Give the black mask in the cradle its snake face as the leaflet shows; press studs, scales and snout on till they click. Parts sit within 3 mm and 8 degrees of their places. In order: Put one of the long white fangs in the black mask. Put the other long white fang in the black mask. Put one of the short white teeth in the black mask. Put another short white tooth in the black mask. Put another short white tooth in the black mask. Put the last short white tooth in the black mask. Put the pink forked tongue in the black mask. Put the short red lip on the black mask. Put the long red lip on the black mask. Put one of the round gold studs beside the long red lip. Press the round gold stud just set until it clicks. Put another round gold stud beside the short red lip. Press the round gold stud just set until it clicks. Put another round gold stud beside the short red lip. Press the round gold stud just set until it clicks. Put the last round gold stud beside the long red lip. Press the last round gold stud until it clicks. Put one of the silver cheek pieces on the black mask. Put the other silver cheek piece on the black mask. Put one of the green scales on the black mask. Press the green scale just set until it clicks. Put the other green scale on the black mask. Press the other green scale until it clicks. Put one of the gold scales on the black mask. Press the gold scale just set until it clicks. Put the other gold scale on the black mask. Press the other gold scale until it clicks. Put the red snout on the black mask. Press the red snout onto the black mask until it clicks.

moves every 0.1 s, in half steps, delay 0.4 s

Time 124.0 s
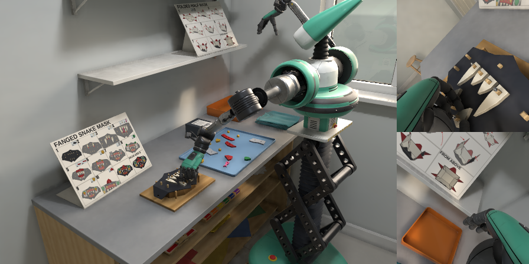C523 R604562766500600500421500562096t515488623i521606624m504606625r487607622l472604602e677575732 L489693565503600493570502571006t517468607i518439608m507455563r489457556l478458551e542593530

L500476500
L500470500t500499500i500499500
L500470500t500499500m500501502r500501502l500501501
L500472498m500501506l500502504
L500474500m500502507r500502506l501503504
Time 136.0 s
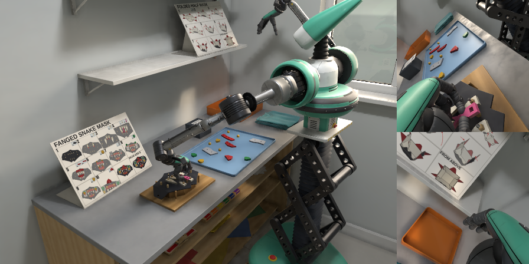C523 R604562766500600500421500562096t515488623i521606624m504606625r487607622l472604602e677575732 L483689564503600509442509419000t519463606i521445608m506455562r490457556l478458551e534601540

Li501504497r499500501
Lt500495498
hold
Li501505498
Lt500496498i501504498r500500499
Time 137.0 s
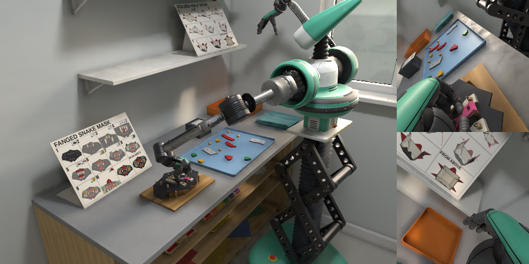C523 R604562766500600500421500562096t515488623i521606624m504606625r487607622l472604602e677575732 L483691564503600509442509419000t519464607i519445608m506455563r489457556l478458551e534602541

L500498500t500502500
L500486500t499500500i499497500m500501504r500500502l501502502
L500474498i500498500m500500506r501503504l501502503
L502468499m500500506r501501504l501502506
L502470500t499500500m500500503r500503504
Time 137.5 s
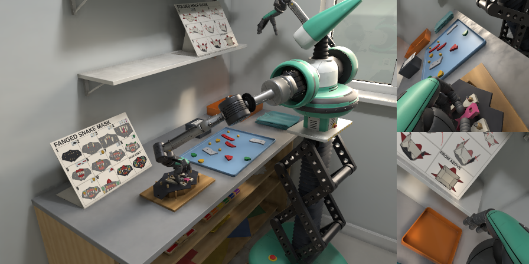C523 R604562766500600500421500562096t515488623i521606624m504606625r487607622l472604602e677575732 L483691564503600509442509419003t519467607i518442608m506455563r489457557l478458551e534602541

L500482500m500500502r500502503
L500494500m500500502r500502503l500500502
Lm500500502r500500502l500500502
Lm500500502
L500500500500498500500m500500503r500499502
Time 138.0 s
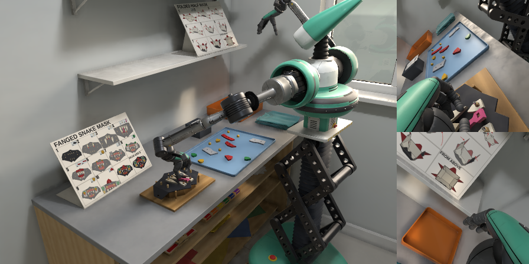C523 R604562766500600500421500562096t515488623i521606624m504606625r487607622l472604602e677575732 L483684564503600509442509419004t518467607i518439608m506456570r490460562l479461557e536599538

L502498499500486500500t500497499i500503499m500500502r500499501
L503498497499472498500t500498500i500502500m500500502r500499501
L503498497497466497500t500497499i500503499m500501500
L503500497497466497500t501494497i501505497m500500497r500500498l500500498
L505500495497464497500t500501500i500501500m500500501r500500501l501500500
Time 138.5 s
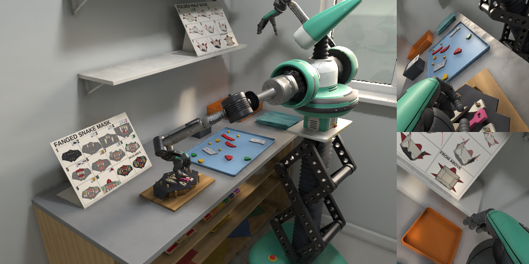C523 R604562766500600500421500562096t515488623i521606624m504606625r487607622l472604602e677575732 L483684564503600509444509418004t518467607i518439608m506456573r490460565l478461559e536598537

L505498495498464500500t500502501i500498501r500500501
L503498497498466500500m500500502l500500501
L503498497499466498500
L503498497499464498500e527486473
L505498497496464499500
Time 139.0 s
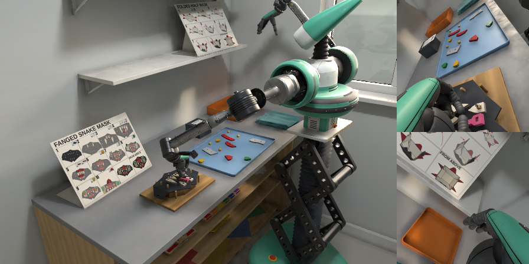C523 R604562766500600500421500562096t515488623i521606624m504606625r487607622l472604602e677575732 L484684563502600507472507404000t518463605i519443606m506457573r490460565l479461559e541594531

L505500497496466499500
L503498497498466500500
L503498497498466500500
L503498497498466500500e527494480
L503498497498464500500
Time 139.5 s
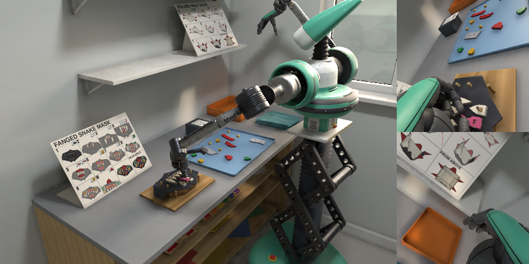C523 R604562766500600500421500562096t515488623i521606624m504606625r487607622l472604602e676575732 L485684562501600504504504400001t518465606i519441607m506457574r490460566l478461559e547590525

L505498497498464500500e531492481
L505500495496466499500
L503500497498466500500e526492486
L503500497498464500500
L502500499498468501500
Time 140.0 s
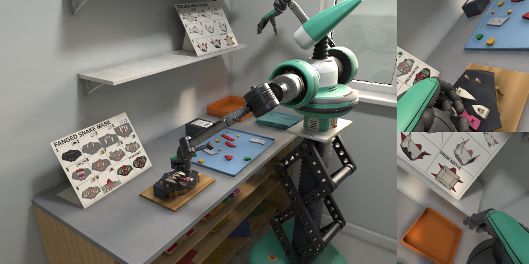C523 R604562766500600500421500562096t515488623i521606624m504606625r487607622l472604602e676575732 L485684561501600503536502407001t518465606i519441607m506457574r490460566l478461559e554586520

L502506499498480501500
L502512500
L502516500
L500516500
L498514500e498516500
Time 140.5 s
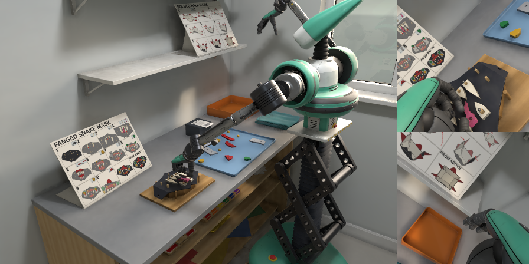C523 R604562766500600500421500562096t515488623i521606624m504606625r487607622l472604602e677575732 L486684560500600500563500422001t518465606i519441607m506457574r490460566l478461559e559583517

L500514500e500518498
L500514500
L500514500
L500516500
L500514500
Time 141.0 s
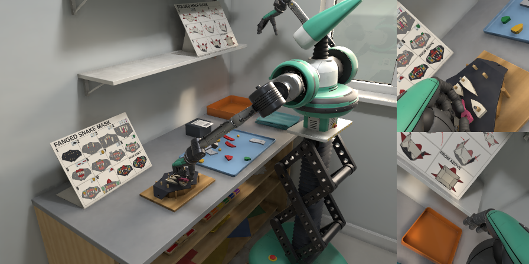C523 R604562766500600500421500562096t515488623i521606624m504606625r487607622l472604602e677575732 L486688560500600500564500423001t518465606i519441607m506457574r490460566l478461559e559585517

L500508500
L500500500
L500492500
L500480500i499500501
L500474498
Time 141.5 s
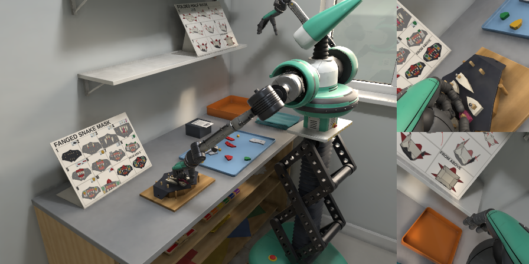C523 R604562766500600500421500562096t515488623i521606624m504606625r487607622l472604602e677575732 L486692560500600500564500423001t518465606i519441607m506457574r490460566l478461559e558588517

L502472500
L502474500
L500476500
L500486500
L500494500
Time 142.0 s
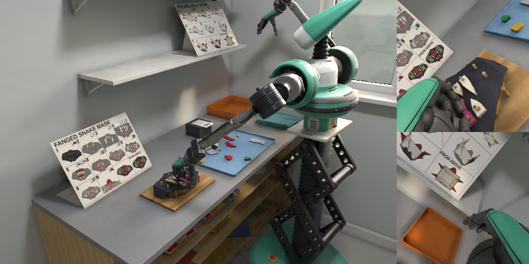C523 R604562766500600500421500562096t515488623i521606624m504606625r487607622l472604602e677575732 L486688560500600500563500423002t518465606i518441608m506457574r490460566l478461559e559586517

hold
hold
L492492508500510500500t500506501i500495499
L485486521500520500500t499511500i499489499
L479484536500528500500t499510499i499488499
L477488546500534500500t499508500
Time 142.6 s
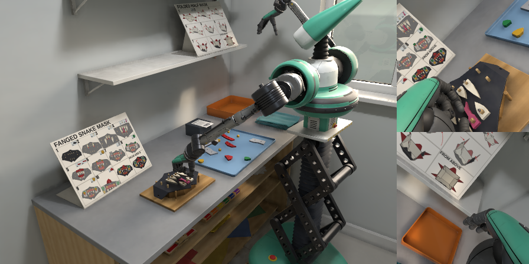C523 R604562766500600500421500562096t515488623i521606624m504606625r487607622l472604602e677575732 L486684560500600500563500423002t518465606i518441608m506457574r490460566l478461559e561583516

L479492561500536500500t499504500i499496500
L484494574500536500500
L496496587500538500500
L506498594500538500500
L518500599500538502500
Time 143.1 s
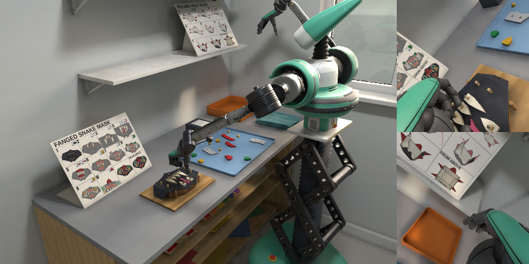C523 R604562766500600500421500562096t515488623i521606624m504606625r487607622l472604602e677575732 L482681568500600500544500410019t517477606i517428607m506457574r490460566l478461559e556586519

L529504602500536500500
L540506602500536500500
L546506599500536500500
L551504596500534500500
L556504593500532500500
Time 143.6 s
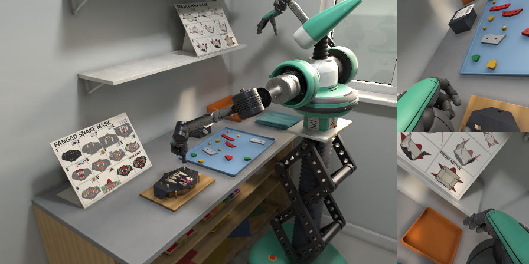C523 R604562766500600500421500562096t515488623i521606624m504606625r487607622l472604602e677575732 L483681593500600500511500401021t516478606i517427607m506457574r490460566l478461559e544591527

L559504590502532500500
L561506589502532500500
L566510586500532500500
L566514584500532500500e470516557
L566518584500534500500
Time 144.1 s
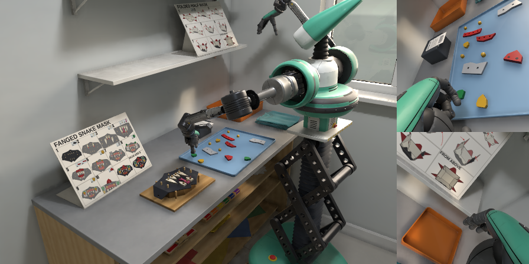C523 R604562766500600500421500562096t515488623i521606624m504606625r487607622l472604602e677575732 L496682619500600500479500402021t516478606i517427607m506457574r490460566l478461559e536596538

L566520584500534502500
L567524582500532500500
L565526581502532500500
L565528579502534500500e486526587
L567528580500534500500e490524592
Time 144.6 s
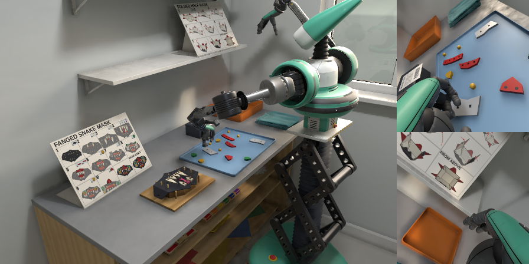C523 R604562766500600500421500562096t515488623i521606624m504606625r487607622l472604602e677575732 L514686642500600500451500413021t516478606i517427607m506457574r490460566l478461559e528601552

L564524579500532500500e497524592
L561526570500530500500e504526585
L550520559502524500500
L537514544501518502500
L519508523500510502500
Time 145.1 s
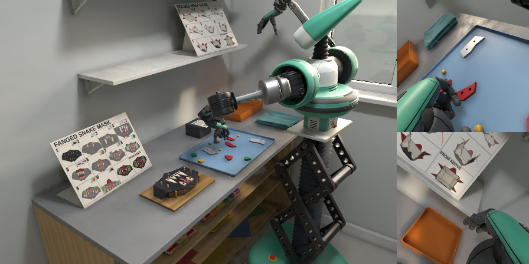C523 R604562766500600500421500562096t515488623i521606624m504606625r487607622l472604602e677574732 L532694664501600500426500432021t516478606i517427607m506457574r490460566l478461559e524608574

L506502508500504500500
hold
hold
hold
hold
